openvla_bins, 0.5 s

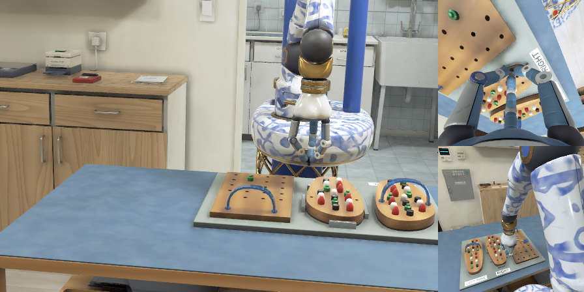R 208 23 1548, -3 97 23, 97 -3 25, 9, tips 0 -12 147, 12 7 147, -10 6 147. Base. Camera 1269, 3 -97 -24

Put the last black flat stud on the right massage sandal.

174 140 116 128 128 128 0 128 128 128 129 128 129 128 128 129 128 128 128
